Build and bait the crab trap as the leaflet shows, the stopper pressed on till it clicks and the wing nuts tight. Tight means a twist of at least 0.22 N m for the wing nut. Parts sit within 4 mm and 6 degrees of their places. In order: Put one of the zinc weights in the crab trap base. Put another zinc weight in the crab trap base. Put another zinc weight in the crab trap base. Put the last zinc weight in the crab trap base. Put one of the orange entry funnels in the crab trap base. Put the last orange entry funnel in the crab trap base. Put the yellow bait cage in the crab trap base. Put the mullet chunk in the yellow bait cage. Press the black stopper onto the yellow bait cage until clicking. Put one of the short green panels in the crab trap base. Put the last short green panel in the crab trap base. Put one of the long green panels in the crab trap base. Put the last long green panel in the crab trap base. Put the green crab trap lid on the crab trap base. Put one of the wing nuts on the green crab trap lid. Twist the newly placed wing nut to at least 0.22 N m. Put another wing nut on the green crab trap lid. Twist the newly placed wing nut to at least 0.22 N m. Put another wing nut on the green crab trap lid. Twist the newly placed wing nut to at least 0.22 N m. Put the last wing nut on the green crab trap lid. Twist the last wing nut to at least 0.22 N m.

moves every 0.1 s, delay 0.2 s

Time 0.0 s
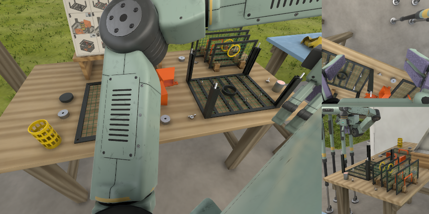C547 R579565302500600500420500440120e493527313 E463546

hold
E509498
E529495
E548491
E551491
E536494
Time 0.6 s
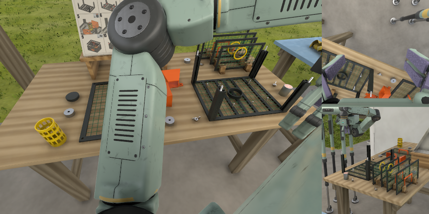C546 R584565297500600500416500445120e498528313 E467545

hold
hold
hold
hold
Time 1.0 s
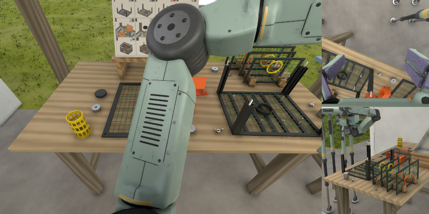C544 R594566284500600500409500459120e512528312 E476544

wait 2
R500499500
R500493500e500493500
R500485500e500485500
R500479500e500479500
R500478500e500478500
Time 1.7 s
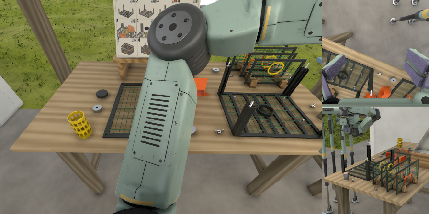C544 R594566284500600500409500459120e512529312 E476544

R500480500e500478500
R500487500e500485501
hold
R500499500
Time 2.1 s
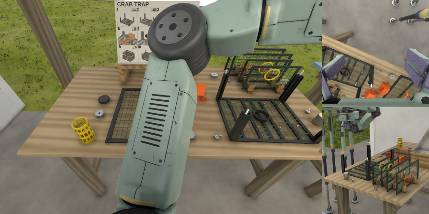C544 R594566284500600500409500459120e512529312 E476544

hold
hold
hold
R490508509500493500460e493513510
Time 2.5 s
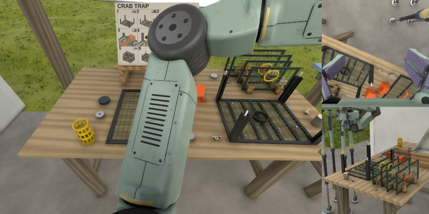C544 R594566284500600500409500459120e512528312 E476544

R480516519500485500460e485528520
R473523527500478500460e474530522
R471525528500473500460e464518514
R469525528500470500460
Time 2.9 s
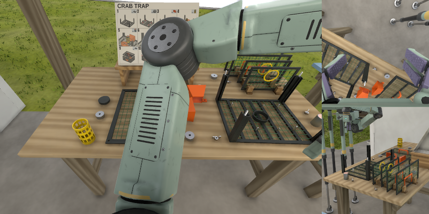C544 R589570289500600500416500446113e509534317 E476544

R469524529500470500464
R469525530500470501500
R470525529500470501500
R469525529500469500500
